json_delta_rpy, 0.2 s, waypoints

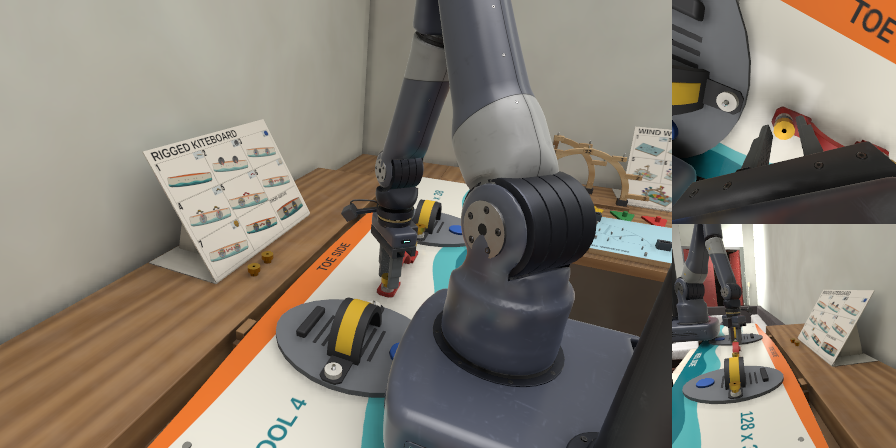R 268 -196 48, 0 0 -100, 65 -76 0, 36. Base. Camera 83 482 477, 37 -83 -42, -91 -42 3

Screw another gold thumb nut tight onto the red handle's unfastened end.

{"arm": {"position": {"x": 0.8, "y": -0.1, "z": 0.0}, "rotation": {"roll": -0.4, "pitch": 0.0, "yaw": 55.1}, "grip": 0.28}, "base": {"forward": 0.1, "left": 0.7, "turn_left": 0.0}}
